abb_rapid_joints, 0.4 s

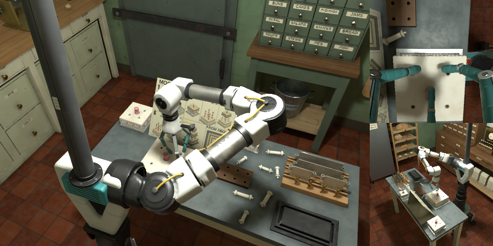R joints 121 41 -109 122 -76 84 110, 385 -117 152, -3 -10 -99, -83 55 -3, 46, tips 0 -29 199, 25 15 199, -26 15 199. Torso joints 261. Base. Camera -327 -438 1098, 66 27 -70, 35 -94 -3
MoveAbsJ [121.2,41.0,-109.4,122.1,-75.9,84.4,110.1], vmax, fine, tool0;
g_MoveTo 46.2;
Set_thumb [0.0,-29.2,199.2];
Set_index [25.4,14.7,199.4];
Set_middle [-26.0,14.8,199.4];
Set_torso [261.4];
Set_base [0.0,0.0,0.0];

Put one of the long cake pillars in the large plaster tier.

MoveAbsJ [121.5,52.4,-115.9,125.8,-84.0,93.3,89.7], vmax, fine, tool0;
Set_thumb [0.0,-29.3,199.1];
Set_index [25.9,14.4,199.3];
Set_middle [-26.1,14.9,199.4];
